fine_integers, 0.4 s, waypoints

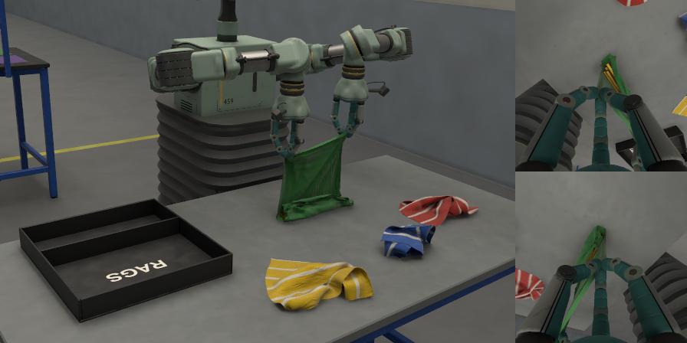R 462 -97 185, 0 0 -100, -100 0 0, 0, tips 0 -7 147, 7 4 148, -7 3 147. L 455 113 206, -1 0 -100, 100 0 -1, 2, tips 0 6 148, 8 -7 148, -8 -6 147. Base. Camera 1580 -1029 655, -75 56 -34, 59 81 4
46235,-9667,18480,-22230,22191,29,0,0,-723,14733,705,441,14784,-686,303,14661,45544,11347,20613,-22160,-22163,71,150,0,564,14792,844,-653,14772,-822,-561,14719,0,0,0

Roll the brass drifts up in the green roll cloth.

46359,-9662,18714,-22228,22190,15,3680,0,2041,12804,-2760,-1591,11721,2390,-1390,11890,45675,11439,20828,-22155,-22173,65,3590,0,-2309,12819,-2386,1397,11908,2369,1372,11965,0,11,4
